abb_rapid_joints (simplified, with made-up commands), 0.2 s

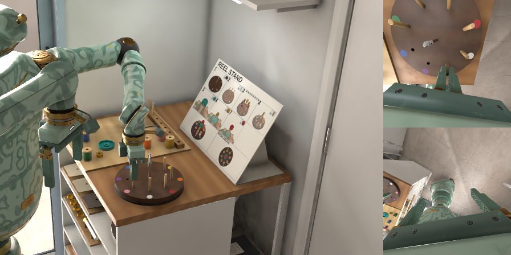R joints 130 42 -93 114 -101 122 -149, 375 -168 366, 0 0 -100, 0 -100 0, 110. L joints 96 68 -112 131 100 -87 126, 342 283 72, 0 0 -100, 57 -82 0, 7. Torso joints 351. Base. Camera 980 -1145 1086, -27 84 -47, 94 33 5
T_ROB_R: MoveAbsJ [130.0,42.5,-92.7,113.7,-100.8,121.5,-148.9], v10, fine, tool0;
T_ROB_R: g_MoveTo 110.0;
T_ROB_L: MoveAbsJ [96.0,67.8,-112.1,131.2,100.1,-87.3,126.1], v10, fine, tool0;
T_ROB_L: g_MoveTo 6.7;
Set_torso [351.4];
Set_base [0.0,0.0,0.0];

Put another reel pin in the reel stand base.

T_ROB_L: MoveAbsJ [95.2,67.7,-112.2,130.8,99.0,-86.6,125.8], v30, fine, tool0;
T_ROB_L: g_MoveTo 0.0;
